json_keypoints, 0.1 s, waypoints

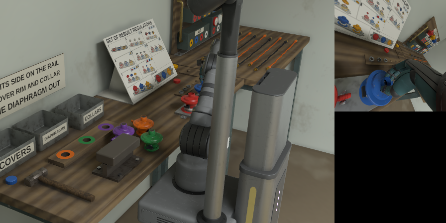R 259 -563 91, 3 1 -100, 62 -79 1, 19, tips 13 21 104, 21 52 105, 5 53 105. Base. Camera -408 1259 850, 38 -82 -42, -90 -43 4
{"arm": {"points": [256.1, -564.1, 211.1, 247.2, -547.9, 91.0, 271.1, -578.5, 91.3], "thumb": [12.6, 21.3, 104.4], "index": [20.6, 52.3, 105.3], "middle": [5.5, 53.3, 104.6]}, "base": [0.0, 0.0, 0.000]}

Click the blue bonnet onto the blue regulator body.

{"arm": {"points": [257.0, -563.2, 211.1, 252.3, -553.6, 91.0, 266.8, -572.2, 91.2], "thumb": [14.8, 40.2, 99.0], "index": [18.6, 42.1, 101.6], "middle": [5.1, 45.5, 101.5]}, "base": [0.4, 0.9, 0.000]}
